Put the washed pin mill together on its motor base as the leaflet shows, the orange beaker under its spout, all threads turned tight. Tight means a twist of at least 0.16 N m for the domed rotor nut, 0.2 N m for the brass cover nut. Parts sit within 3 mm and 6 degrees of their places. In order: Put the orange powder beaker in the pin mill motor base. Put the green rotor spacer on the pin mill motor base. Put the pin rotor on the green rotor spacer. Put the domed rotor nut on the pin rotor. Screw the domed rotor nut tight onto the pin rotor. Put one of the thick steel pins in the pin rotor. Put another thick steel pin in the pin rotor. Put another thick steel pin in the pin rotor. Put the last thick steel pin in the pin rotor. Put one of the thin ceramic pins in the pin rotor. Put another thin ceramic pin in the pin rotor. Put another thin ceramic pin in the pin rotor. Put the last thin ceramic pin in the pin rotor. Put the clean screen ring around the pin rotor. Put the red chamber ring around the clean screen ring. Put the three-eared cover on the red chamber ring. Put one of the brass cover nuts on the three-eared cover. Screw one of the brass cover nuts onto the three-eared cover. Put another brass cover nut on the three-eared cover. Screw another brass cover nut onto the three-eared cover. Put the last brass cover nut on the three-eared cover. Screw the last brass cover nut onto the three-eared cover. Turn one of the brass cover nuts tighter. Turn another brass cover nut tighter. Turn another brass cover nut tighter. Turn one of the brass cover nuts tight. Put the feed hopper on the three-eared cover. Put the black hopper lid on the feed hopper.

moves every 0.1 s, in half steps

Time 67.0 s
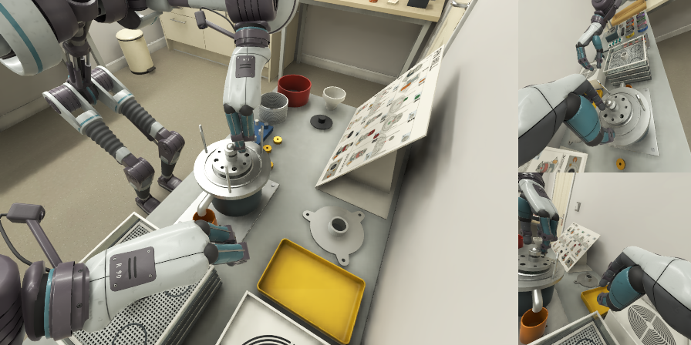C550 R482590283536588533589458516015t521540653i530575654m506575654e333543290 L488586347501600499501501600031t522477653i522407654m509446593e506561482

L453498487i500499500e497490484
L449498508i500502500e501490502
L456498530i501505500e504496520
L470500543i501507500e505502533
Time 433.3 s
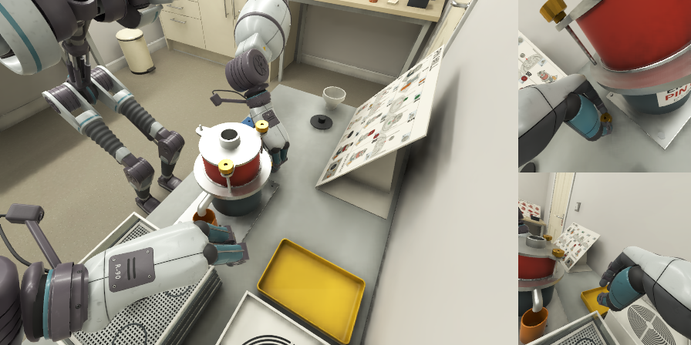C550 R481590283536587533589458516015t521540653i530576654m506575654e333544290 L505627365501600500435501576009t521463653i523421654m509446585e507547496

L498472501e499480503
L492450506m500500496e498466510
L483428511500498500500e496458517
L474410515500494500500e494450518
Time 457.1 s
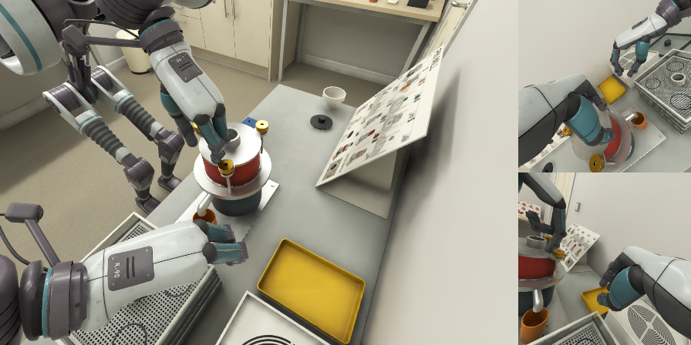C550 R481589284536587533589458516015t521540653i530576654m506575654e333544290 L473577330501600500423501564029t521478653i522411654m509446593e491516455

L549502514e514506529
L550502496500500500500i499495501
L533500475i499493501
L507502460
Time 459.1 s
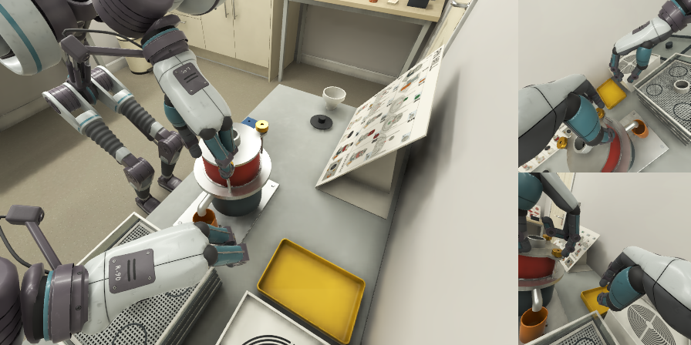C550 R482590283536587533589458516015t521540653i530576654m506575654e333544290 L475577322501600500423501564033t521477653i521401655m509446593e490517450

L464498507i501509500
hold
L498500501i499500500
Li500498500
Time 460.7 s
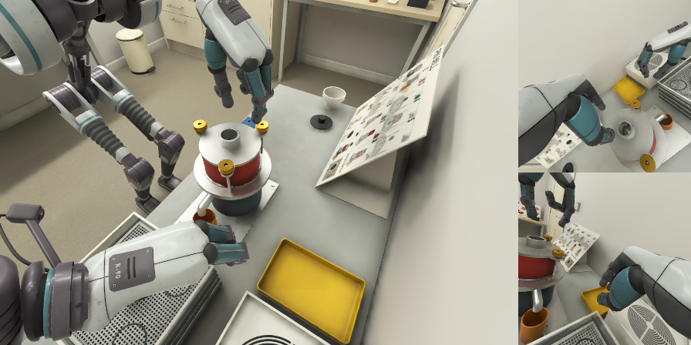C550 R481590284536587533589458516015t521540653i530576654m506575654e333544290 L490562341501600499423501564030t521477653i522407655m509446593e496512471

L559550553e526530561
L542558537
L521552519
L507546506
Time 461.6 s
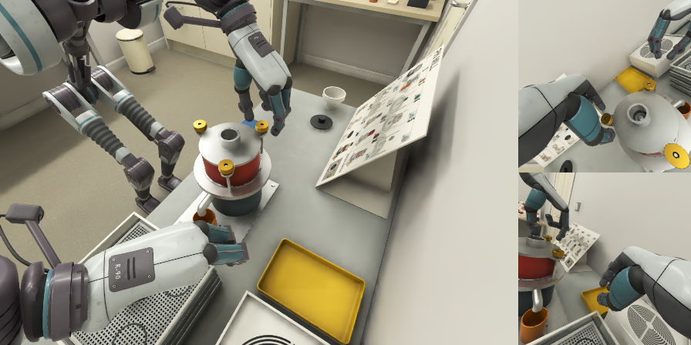C550 R481590283536587533589458516015t521540653i530576654m506575654e333544290 L499577350501600500423501564030t521477653i522407655m509446593e501521481

L498500501
L487500510
L476500519e499490513
L470498511
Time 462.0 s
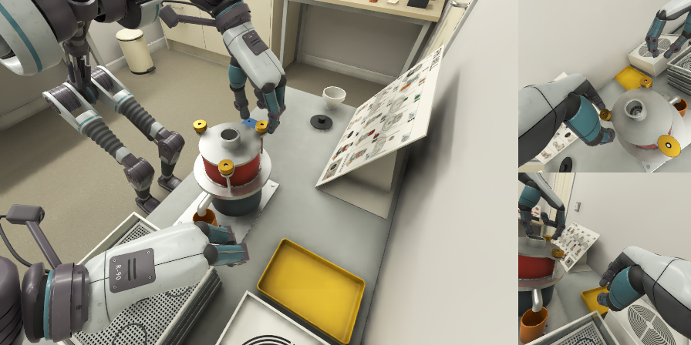C550 R482590283536587533589458516015t521540653i530576654m506575654e333544290 L496577352501600499423501564031t521477653i522405655m509446593e501520482

L466498497
L456500495
L450500504i501507499
L467500525i500509499
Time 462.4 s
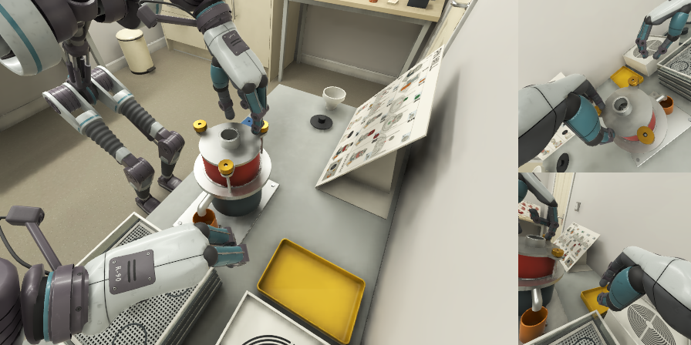C550 R481590283536587533589458516015t521540653i530576654m506575654e333544290 L488577352501600500423501564031t521477653i522406654m509446593e500519480

L494498542e504494535
L522498543i500500501e506498545
L540500533e507504543
L548502516i500496500e506508530
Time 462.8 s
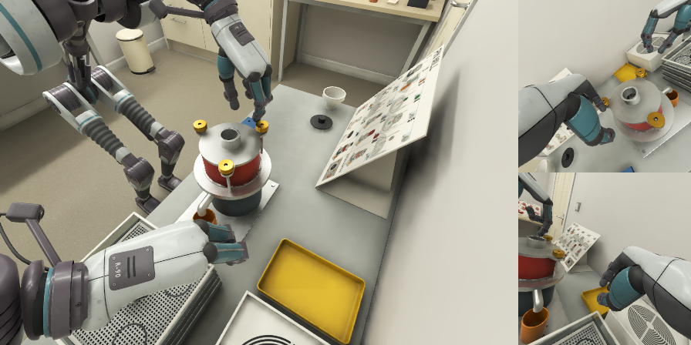C550 R481590284536587533589458516015t521540653i530576654m506575654e333544290 L492577360501600499423501564027t521477653i523413654m509446593e501519488

L551502498i499493500
L533502475
L506502458i499498500
L479500457
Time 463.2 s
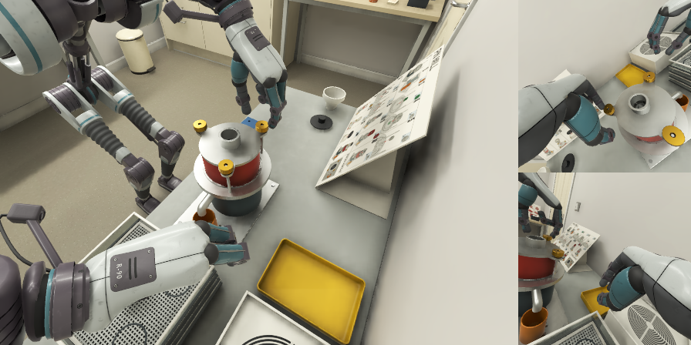C550 R482590283536588533589458516015t521540653i530576654m506575654e333544290 L498577354500600500423500563032t521477653i521404655m509446593e502521486

L462498466i500501500e491488463
L450500484i501504500
L447500503i501507500
L465500526i501509500
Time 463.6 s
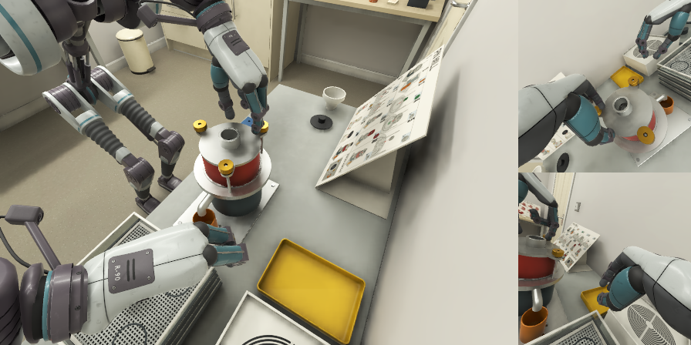C550 R481590283536587533589458516015t521540653i530576654m506575654e333544290 L488577352501600500423501564031t521477653i522406655m509446593e500519480

L491498541
L521500543i499500500
L538502534i499498500e507504543
L550502516i499496500e504502531
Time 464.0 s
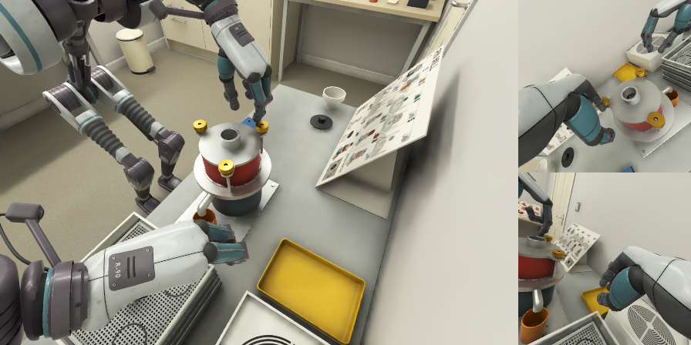C550 R481590284536587533589458516015t521540653i530576654m506575654e333544290 L491577359501600499423501564028t521477653i522412654m509446593e501519488

L551500498i499494500
L533500475i499493500
L506502458i500498500
L479500457
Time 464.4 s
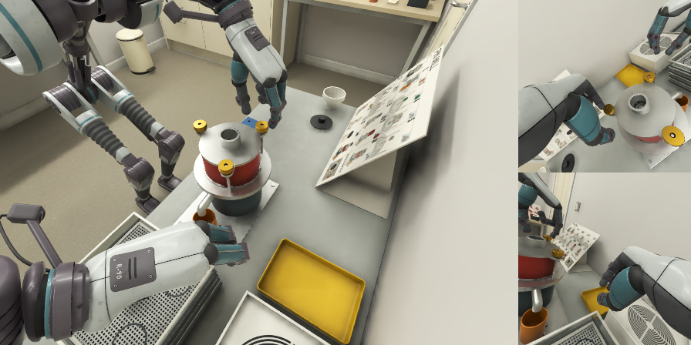C550 R482590283536588533589458516015t521540653i530576654m506575654e333544290 L497577354500600500423500564032t521477653i521404655m509446593e501520486

L462500466i500502500
L450500484e492486475
L447500503i501507500
L465498526i501508500
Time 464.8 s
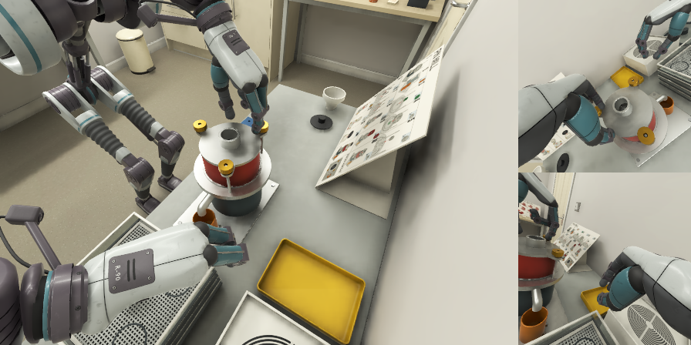C550 R481590283536587533589458516015t521540653i530576654m506575654e333544290 L488577352501600500423501564031t521477653i522406655m509446593e500518480

L492500543
L522500543i500501500
L538502534i500498500e508506544
L548502516i499496500e505506526
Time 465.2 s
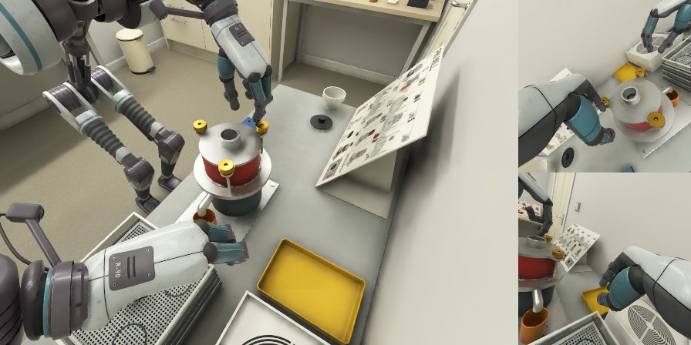C550 R481590284536587533589458516015t521540653i530576654m506575654e333544290 L491577359501600499423501564028t521477653i523412654m509446593e501519488

L550500500i499493500e504508516
L534500494e502504506
Li500498500
Li500501500
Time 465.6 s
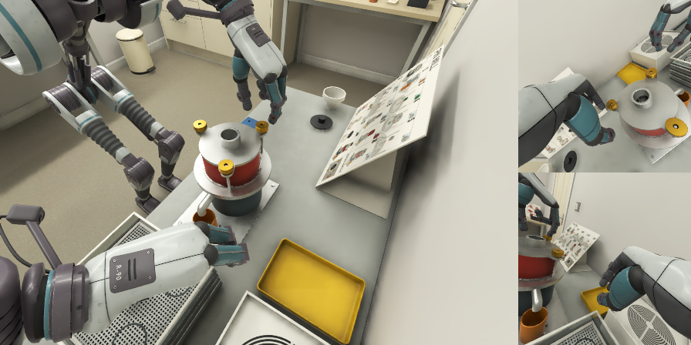C550 R482590283536587533589458516015t521540653i530576654m506575654e333544290 L498577359500600500423501564031t521477653i522406654m509446593e502520490

hold
L501498502
L502492499
L502484499
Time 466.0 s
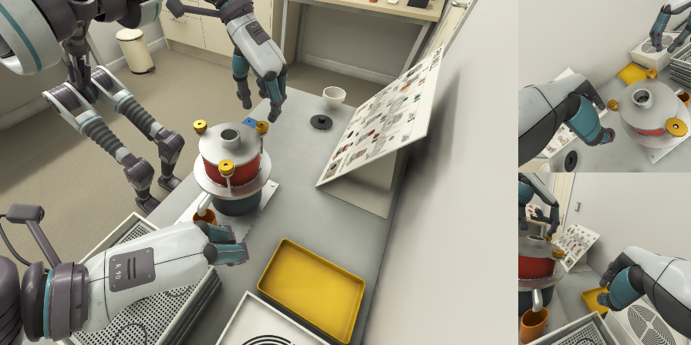C550 R482590283536587533589458516015t521540653i530576654m506575654e333544290 L498576359501600500423501564030t521477653i522407654m509446593e502520490

L500478500500498500500
L498478501500496500500
L499486498500492500500
L499496498500490500500
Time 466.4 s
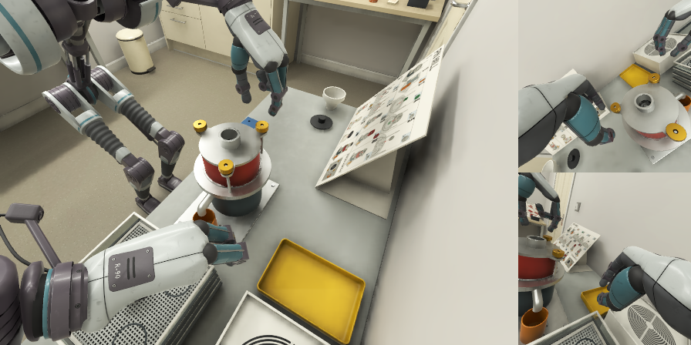C550 R481590283536587533589458516015t521540653i530576654m506575654e333544290 L498572359501600499420501560030t521477653i522407654m509446593e501518489

L499500498500492500500
hold
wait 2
Lt500501500i500498501m500500501
Lt500509501i502489502m499498514
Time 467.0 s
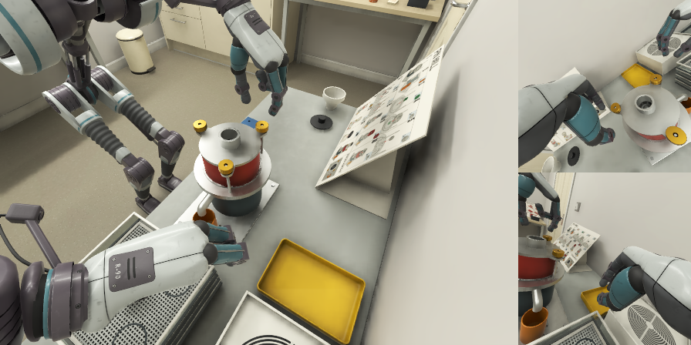C550 R481590283536587533589458516015t521540653i530576654m506575654e333544290 L498572359501600499419501558031t521477653i522406655m509446593e501518488

Lt500521502i505476502m498488538
Lt500528500i507471499m499453555
Lt500525498i507478497m501429543
Lt500516497i507488497m502449521
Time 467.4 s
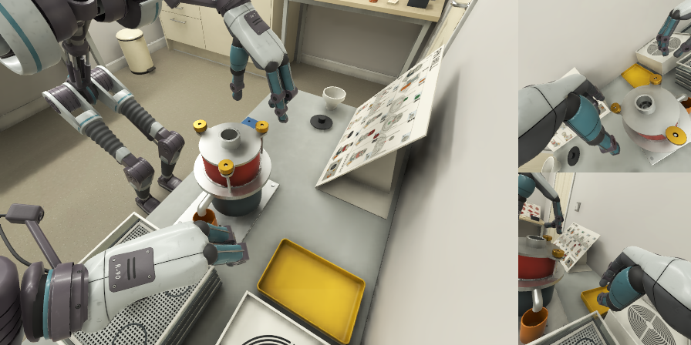C550 R481590283536587533589458516015t521540653i530576654m506575654e333544290 L498572359501600499419501558098t521506654i529375655m507402652e501518488

Lm502471502
Lm501488499
hold
Lm500496500
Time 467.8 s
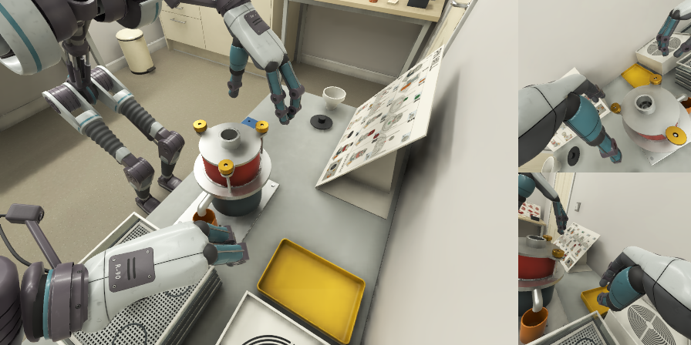C550 R481590283536587533589458516015t521540653i530576654m506575654e333544290 L498572359501600499419501558119t521514652i533371654m509371654e501518488

L500500496500496500500
L501500493500490500500t500495501i501502500m500502500
L501500491500488500500t500491502i501505501m500506500
L501498493500488500500t500489501i500507500m500509500e493488483
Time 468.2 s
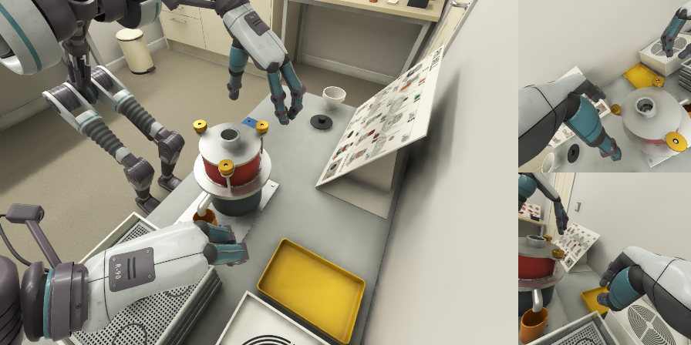C550 R481590283536587533589458516015t521540653i530576654m506575654e333544290 L498572358501600499416501554113t521509653i534378656m509373655e500517486

L502498495500486500500t500489500i500506499m500510500
L500498496500486500500t500490500i500505498m500510500
L500498496500486500500t500490500i500506499m500510500
L500498496500488500500t500490500i500507500m500510500
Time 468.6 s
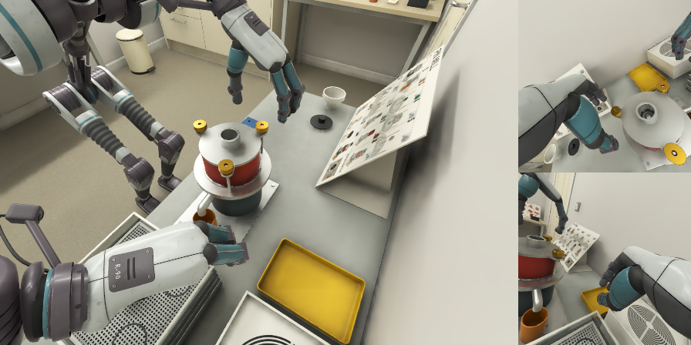C550 R481590283536587533589458516015t521540653i530576654m506575654e333544290 L498572357500600499411501546092t521497653i533384655m509384655e499515483

L500500496500488500500t500489500i500509500m500511500
L500500496502486499500t500490500i500510500m500511500
L502500495502486499500t500491500i500511500m500511500
L500498496500486500500t500491500i500511500m500511500
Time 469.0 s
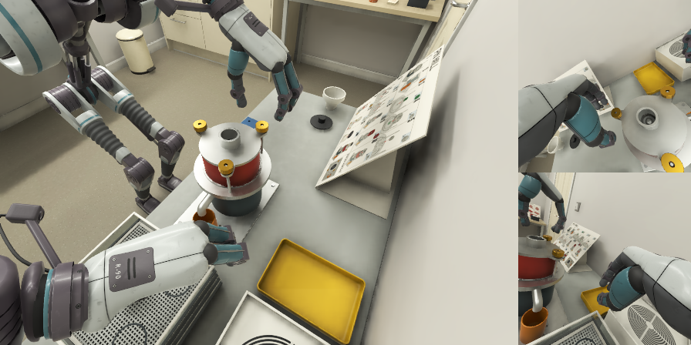C550 R481590283536587533589458516015t521540653i530576654m506575654e333544290 L498572356500600500407500536063t521482653i533398655m509400655e498514479

L500498496500488500500t500492500i500511500m500511500
L500498496499488498500t500492500i500511500m500505500e493490483
L500500496499486498500t500498500i500505500m500505500
L500498496500486500500t500497500i500504500m500504500
